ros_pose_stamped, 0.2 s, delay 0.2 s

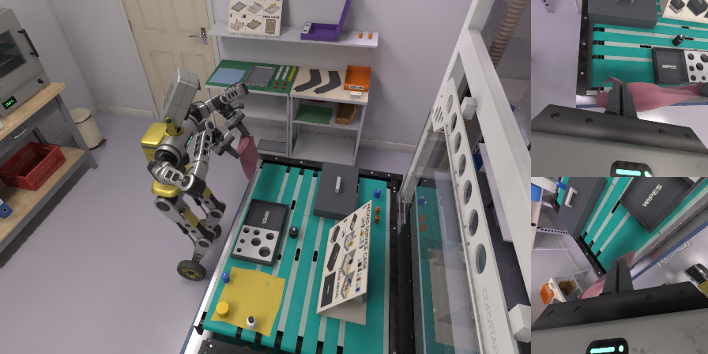R 385 -73 271, 57 11 -81, -47 -76 -44, 2. L 393 99 269, 64 -15 -75, -23 -97 0, 2. Base. Camera 826 -1231 1370, -18 68 -71, 98 21 -4
right_pose: {position: {x: 0.3854, y: -0.0730, z: 0.2706}, orientation: {x: -0.901, y: 0.307, z: -0.266, w: 0.153}}
right_gripper: {position: 0.0019}
left_pose: {position: {x: 0.3929, y: 0.0989, z: 0.2693}, orientation: {x: 0.930, y: -0.110, z: 0.349, w: 0.039}}
left_gripper: {position: 0.0024}
base: {forward: 0.0000, left: 0.0000, turn_left: 0.000}

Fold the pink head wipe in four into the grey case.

right_pose: {position: {x: 0.3905, y: -0.0733, z: 0.2081}, orientation: {x: -0.881, y: 0.353, z: -0.261, w: 0.174}}
right_gripper: {position: 0.0000}
left_pose: {position: {x: 0.3976, y: 0.1006, z: 0.2077}, orientation: {x: 0.928, y: -0.105, z: 0.354, w: 0.040}}
left_gripper: {position: 0.0002}
base: {forward: 0.0001, left: 0.0000, turn_left: 0.000}
